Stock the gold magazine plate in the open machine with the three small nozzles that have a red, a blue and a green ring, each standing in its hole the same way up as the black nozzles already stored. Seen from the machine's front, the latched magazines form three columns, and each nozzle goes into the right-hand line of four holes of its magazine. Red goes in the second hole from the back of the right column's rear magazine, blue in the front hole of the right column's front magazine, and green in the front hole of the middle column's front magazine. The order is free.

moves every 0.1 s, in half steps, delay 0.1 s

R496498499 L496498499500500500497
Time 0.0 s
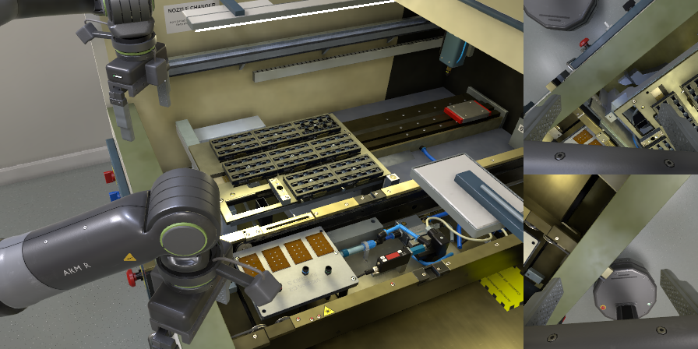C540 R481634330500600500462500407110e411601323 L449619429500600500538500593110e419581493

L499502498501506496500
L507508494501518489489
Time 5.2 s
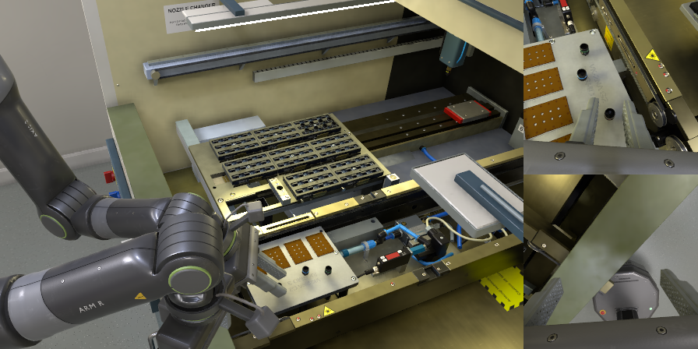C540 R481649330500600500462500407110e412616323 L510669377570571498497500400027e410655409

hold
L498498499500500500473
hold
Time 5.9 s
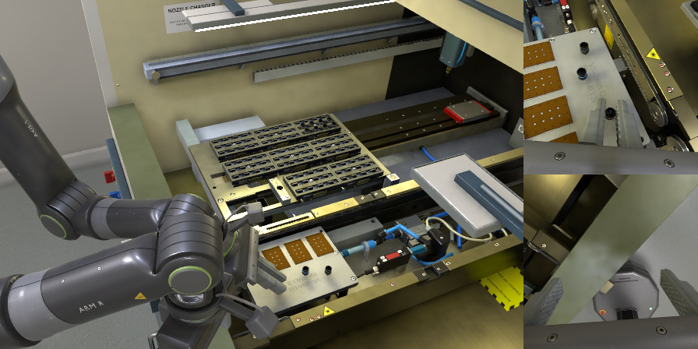C540 R481649330500600500462500407110e412616323 L510669377570571498497500400011e410655409

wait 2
L498482499
L501464502
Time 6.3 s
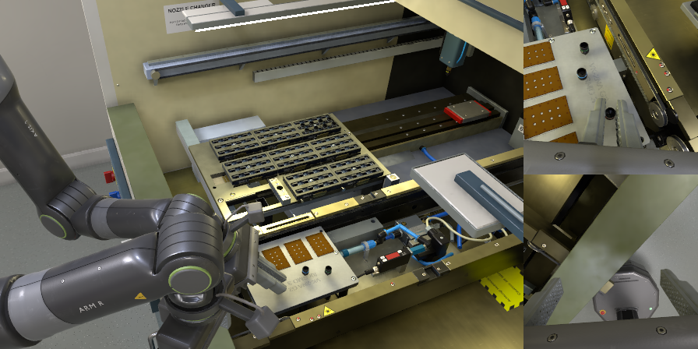C540 R481649330500600500462500407110e412616323 L510668377570571498497500400011e410655409

L513446515500498500500
L528440531500496500500
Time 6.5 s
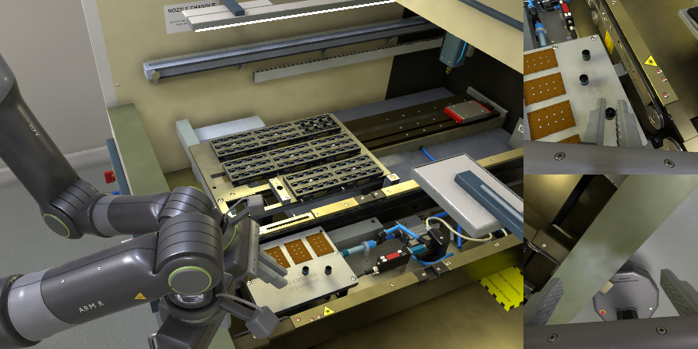C540 R481649330500600500462500407110e412616323 L511664377570571498497500400011e411655409

L550460554500492500500
L564484575500490500500
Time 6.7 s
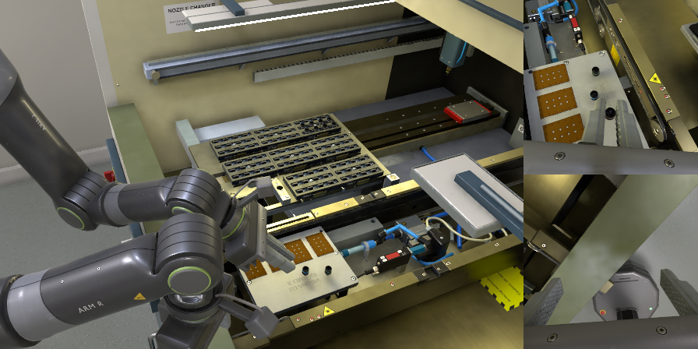C540 R481649330500600500462500407110e412616323 L515658382571571499499500400011e417652412

L569496582499490498500
L565496583499488498500
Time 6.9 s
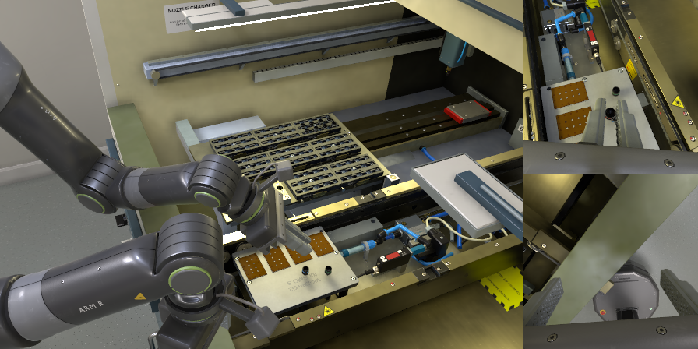C540 R482649331500600500462500407110e412616323 L523657391570571502503500400011e424649420

L561496584500488500500
L560496587502488499500
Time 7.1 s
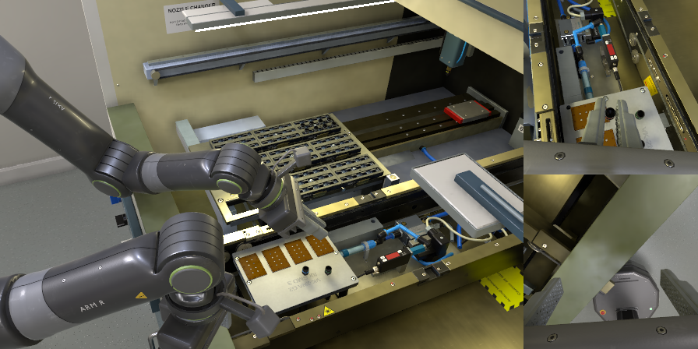C540 R482649331500600500462500407110e412616323 L531657400570571505508499400011e429645427

L558496589501488498500
L554496590499488498500
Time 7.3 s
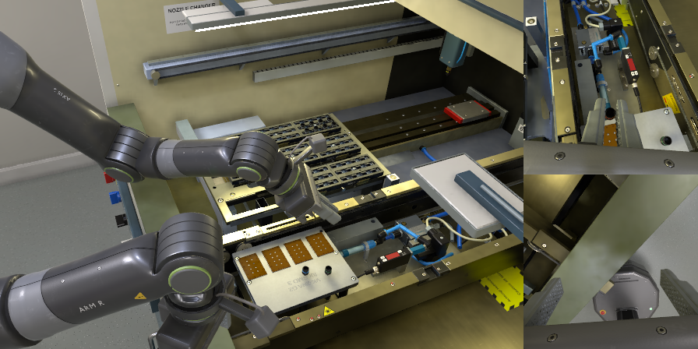C540 R481649331500600500462500407110e411616323 L538657410570571509512500401011e434641433

L552496591500490500500
L551496591500490500500
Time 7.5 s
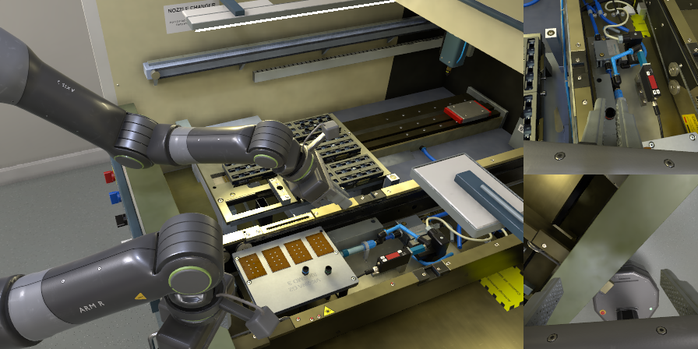C540 R482649331500600500462500407110e411616323 L546657423569571512517500402011e439634440

R495498497 L547496594502488499500
L543496596502488499500
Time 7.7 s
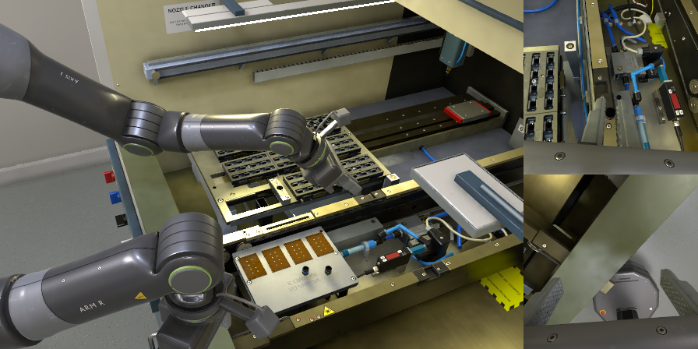C540 R482649331500600500462500407110e411616323 L550657431569571514521500402011e441631442

L541496594499488498500
L538498591499490498500
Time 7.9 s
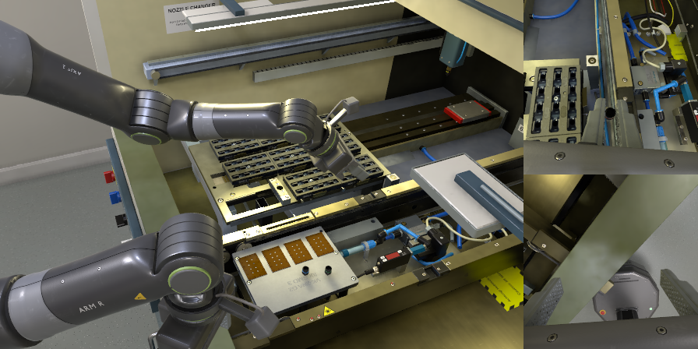C540 R481649330500600500462500407110e411616323 L557657445568571518526500404011e446623445

L526510574502492499500
L515522550502494499500
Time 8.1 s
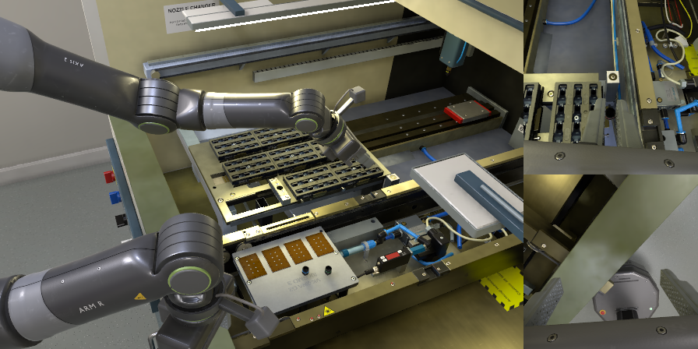C540 R481649330500600500462500407110e411616323 L560658452568571520529500404011e448621446

L505524524
L497520505
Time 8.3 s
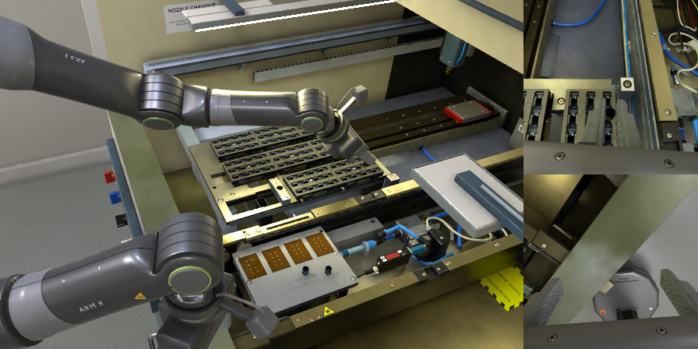C540 R481649330500600500462500407110e411616323 L562661457567571522531500405011e450618445

L495512497
L495504497
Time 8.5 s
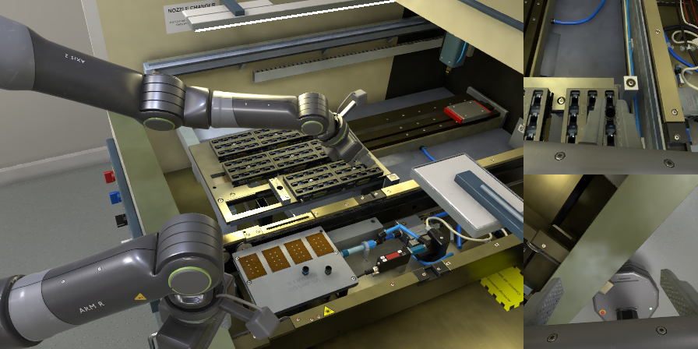C540 R481649330500600500462500407110e411616323 L562664457568570522530500405011e451617444

L495500497
hold
